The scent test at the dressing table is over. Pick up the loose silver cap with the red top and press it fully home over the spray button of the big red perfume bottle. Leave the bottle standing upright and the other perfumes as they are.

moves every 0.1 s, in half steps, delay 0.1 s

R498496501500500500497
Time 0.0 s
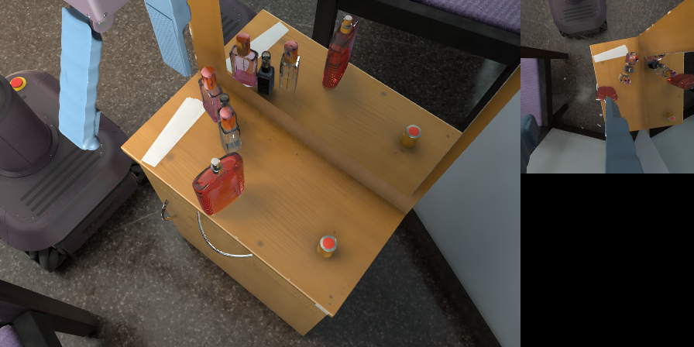C567 R476606326500600500563500577116e432494346

R503502498499498498500
R510508493499494496492
R523520487499488491500
R538532478496480486491
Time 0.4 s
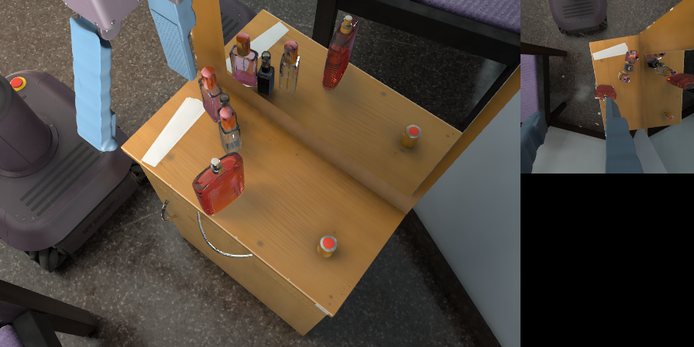C567 R478607324502600500561499580105e432495346

R549540473495476482500
R556546468496472479490
R557550467493470478500
R561552465494470476490
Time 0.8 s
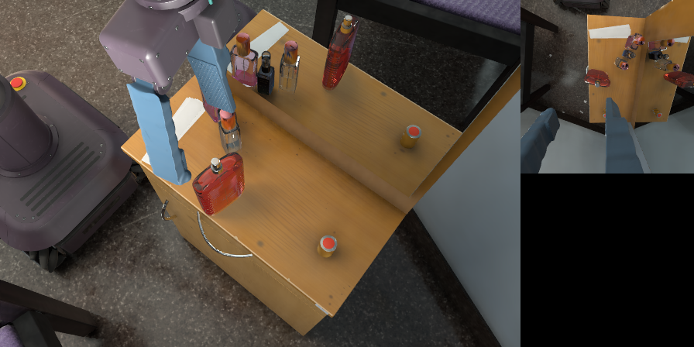C567 R489618318514599499543495590087e435503341

R560546468494472476500
R560548468494472476490
R560548468494470476500
R554546469494470476490
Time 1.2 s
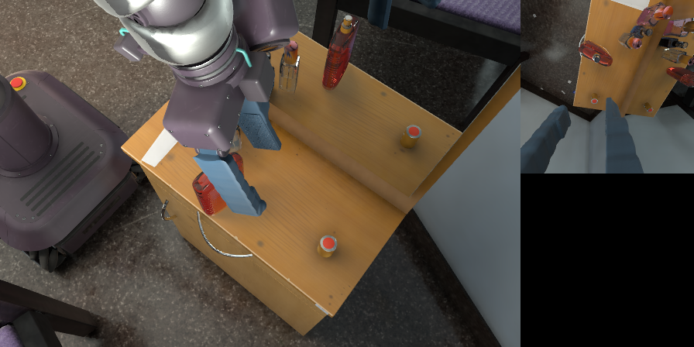C567 R503629311529596501521493598067e438517333

R550542470492472474500
R543538474491472475490
R537536480492472477500
R534530483494472476500
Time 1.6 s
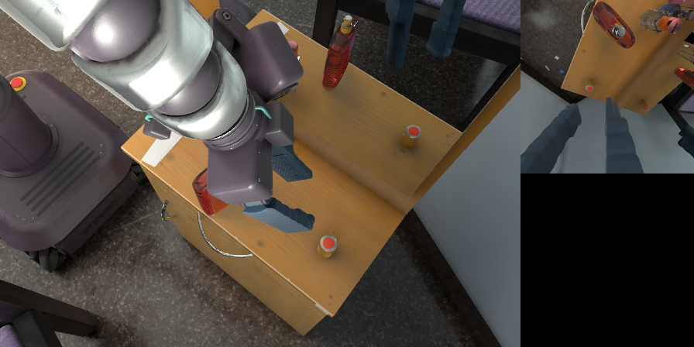C567 R514639305543590506497495600048e440532327

R531540482494478480500
R538552475495486484500
R540564476496494491500
R531574482498498494497
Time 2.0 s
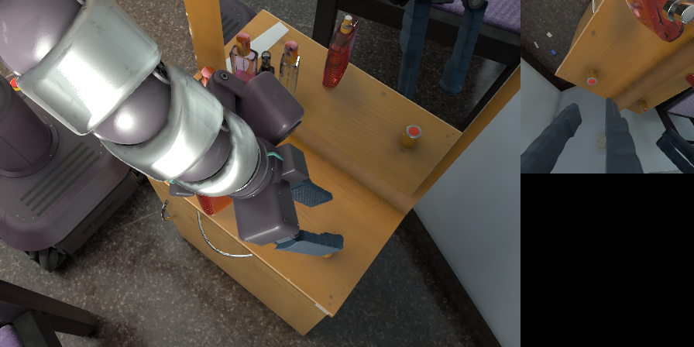C567 R522650301551586510482499598048e442549323

R524566489498500494497
R512544497498502494500e501546490
R505520497
R500502500
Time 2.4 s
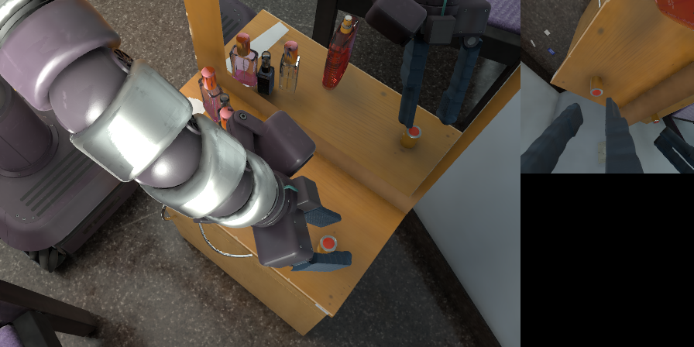C567 R526663298552585510481499598045e444567321

hold
hold
R499496498
hold
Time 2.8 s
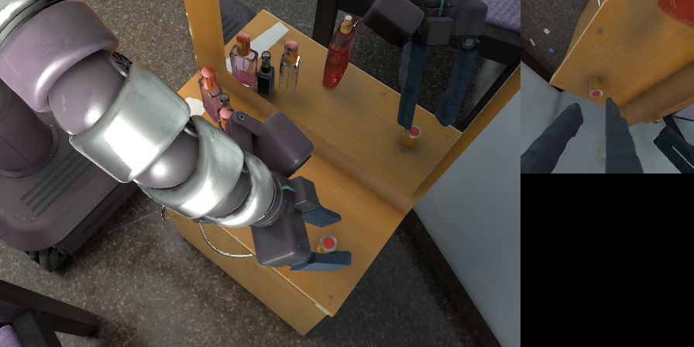C567 R526664299553584510482500598045e444567321

hold
R497492499
R497492499
hold
hold
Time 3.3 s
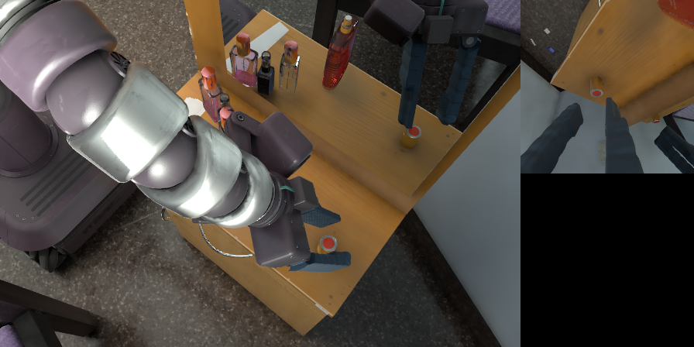C567 R526663298553584510482500598045e444567321

R500504500
R499514503
R498530504
R498542504500500500494
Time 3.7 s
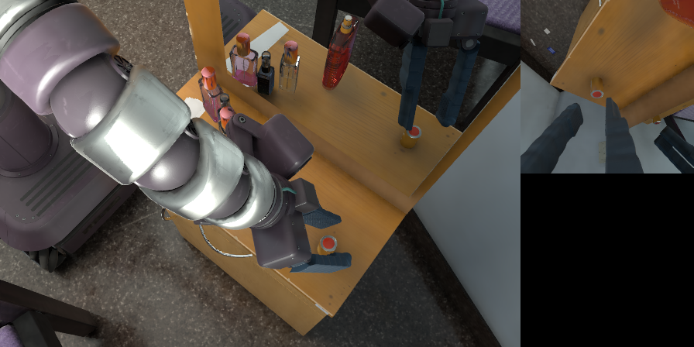C567 R526665298553584510481500598045e444569321

R498544501e495548492
R501534497499500498493e491536487
R499524496e491534489
R499518496
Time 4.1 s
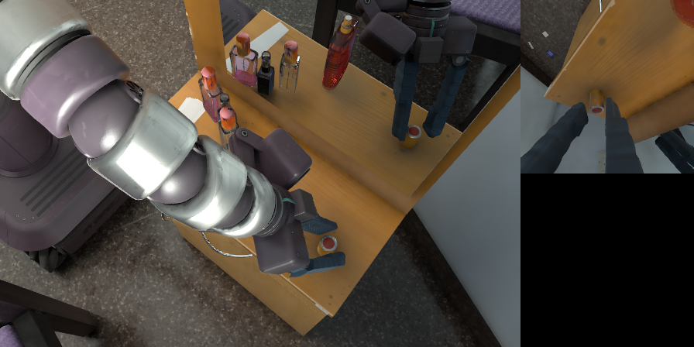C567 R526674298552585510481500598033e443578320

R498508497
hold
hold
hold
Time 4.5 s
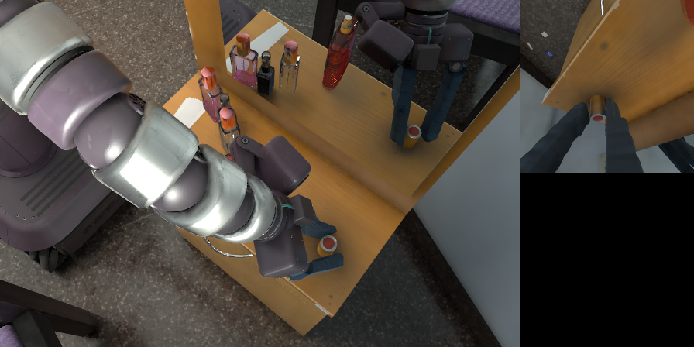C567 R526677298552585510481500598033e442582319

hold
R498496501500500500467
hold
hold
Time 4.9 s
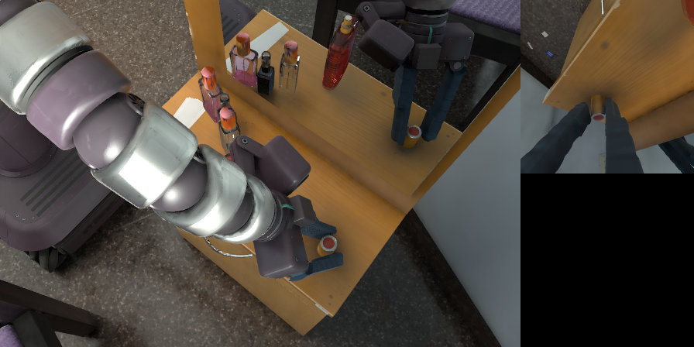C567 R526677298552585510481500598027e442582319

hold
hold
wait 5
R498482501
R497466502
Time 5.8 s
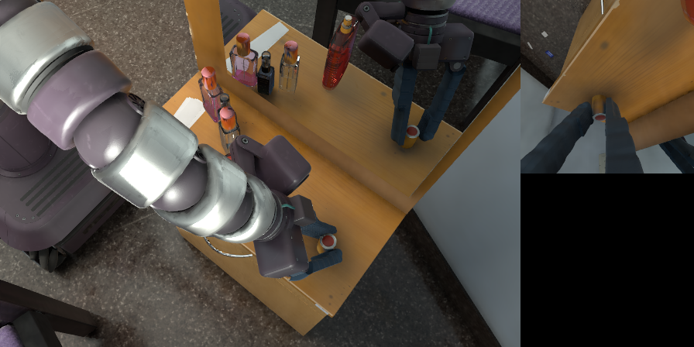C567 R527677298552585510481500598026e442582319

R492442505
R490418507
R482402509
R475396516502498503500
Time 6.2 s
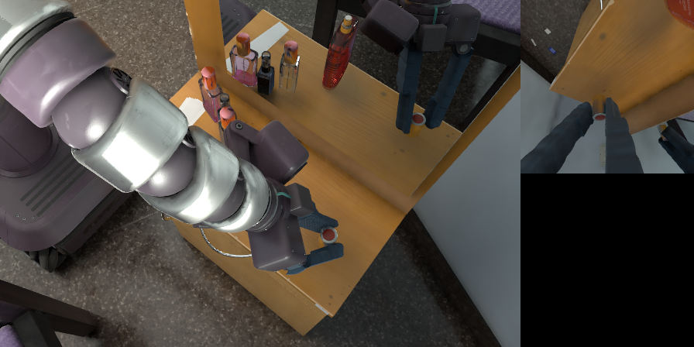C567 R525666298554584508482501598026e442566318

R462402525e486398519
R449410531e475404521
R434426541e458404513
R423440543e449414502
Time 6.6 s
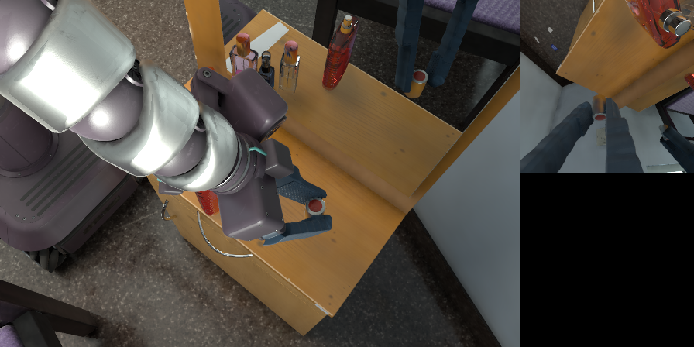C567 R517645302555583508483502599026e437540321

R414458544
R409472548
R411486544
R420492538
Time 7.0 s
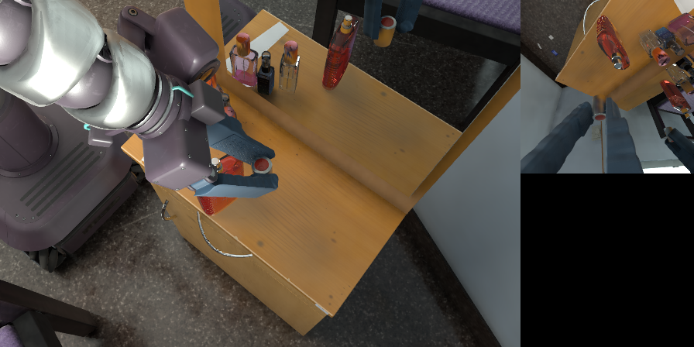C567 R499635313555583508483502598026e421524321

R439498528
R463500517
R481504508
R494500502
